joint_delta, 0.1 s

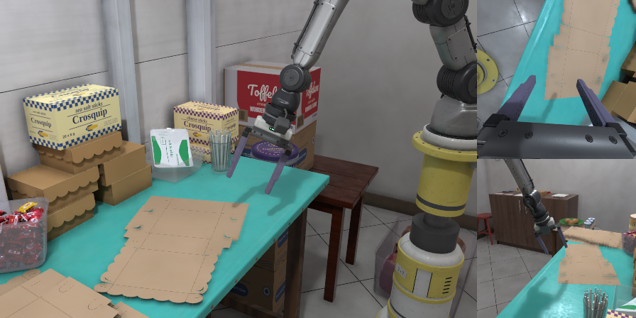R joints 5 31 15 110 38 2 69, 486 -34 114, 39 -1 -92, 86 -36 37, 80. Camera 732 790 510, -24 -90 -37, -97 25 1

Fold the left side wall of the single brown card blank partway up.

R499623312569338509668500
